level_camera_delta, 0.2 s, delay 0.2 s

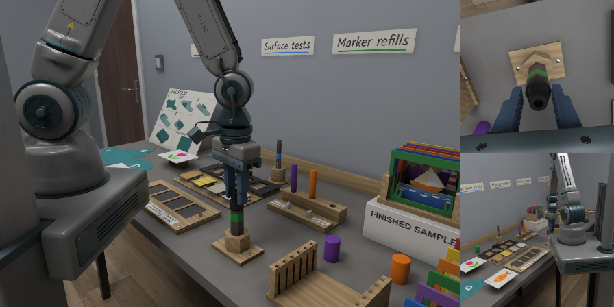R 8 284 625, 0 100 0, -56 0 83, 33. Base. Camera 422, -1 29 96, 100 2 0

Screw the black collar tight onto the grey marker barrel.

R499500500500399500500
